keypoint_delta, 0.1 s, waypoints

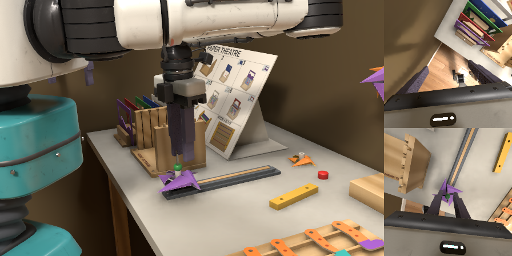R -34 321 856, 1 100 1, 58 0 -81, 34. L -364 212 1202, 0 100 0, 91 0 -42, 128. Base. Camera 416, -1 30 95, 100 4 0

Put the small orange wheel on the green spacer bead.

R559488536499500499499500499 L500500500 B500500500
